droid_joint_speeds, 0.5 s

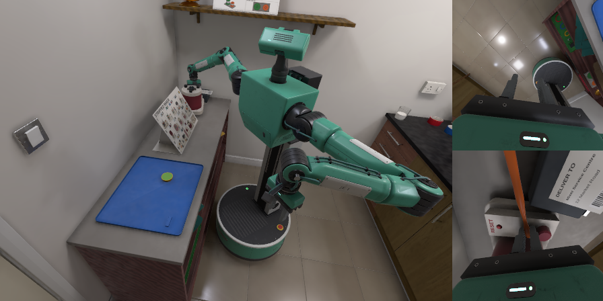R joints 76 113 -117 56 -54 70 -145, 67 -895 90, 4 18 -98, -97 22 0, 11. L joints -2 91 17 126 100 -101 37, 390 445 315, -1 0 -100, 0 -100 0, 42. Torso joints 658. Base. Camera 783 696 900, -44 -64 -63, -85 52 7

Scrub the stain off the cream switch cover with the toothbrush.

[0.03, -0.04, -0.05, -0.10, 0.04, 0.03, -0.06, 1.00, 0.00, 0.00, 0.00, 0.00, 0.00, 0.00, 0.00, 0.61, 0.000, 0.000, 0.000, 0.000]
